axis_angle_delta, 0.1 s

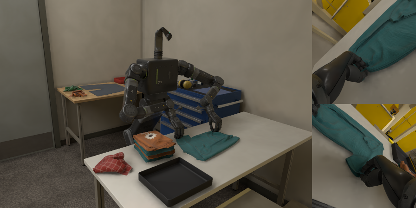R 327 -64 815, 0 0 -100, 100 0 0, 0, tips 16 43 121, 21 57 124, 4 56 124, -13 55 122, -28 57 109. L 403 202 815, 0 0 -100, -100 1 0, 0, tips 16 -42 123, 21 -57 125, 4 -56 125, -13 -53 122, -28 -55 110. Base. Camera 1399 -1066 1482, -77 57 -29, 60 80 2

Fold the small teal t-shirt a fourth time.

right position: 0.0 0.0 -0.2; rotation: -0.31 0.94 0.10 0.3; gripper: 0.0; thumb: 0.0 0.8 -0.3; index: 0.0 -0.6 -0.2; middle: 0.0 -0.1 0.0; ring: 0.0 0.1 0.0; little: 0.0 0.1 0.0
left position: 0.0 0.1 -0.2; rotation: 0.30 0.93 0.21 0.2; thumb: 0.1 -1.1 -0.4; index: 0.0 0.9 -0.3; middle: 0.1 0.5 -0.2; ring: 0.0 0.2 0.0; little: 0.0 0.1 0.0
base: 0.0 0.0 0.0
